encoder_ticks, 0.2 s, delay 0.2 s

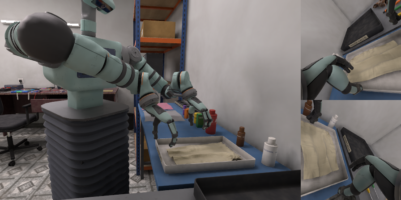R joints 89 32 -93 110 72 -100 144, 464 -11 89, 3 0 -100, 99 -11 3, 56, tips 13 5 104, 18 74 106, 3 74 105. L joints 33 41 -28 116 57 -98 68, 501 183 92, 3 0 -100, -99 16 -3, 44, tips 13 -11 105, 18 -68 105, 3 -68 105. Torso joints 243. Base. Camera 717 -408 308, -60 77 -19, 79 62 1
3062,2411,988,3295,2871,905,3683,56,13,5,104,18,74,106,3,74,105,2424,2512,1732,3371,2697,934,2826,44,13,-11,105,18,-68,105,3,-68,105,243,0,0,2048

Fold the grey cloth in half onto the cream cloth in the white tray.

3052,2455,988,3318,2831,947,3622,67,13,0,104,18,79,106,3,79,105,2407,2491,1724,3416,2673,851,2930,59,12,-4,105,18,-75,105,3,-75,105,243,0,0,2048
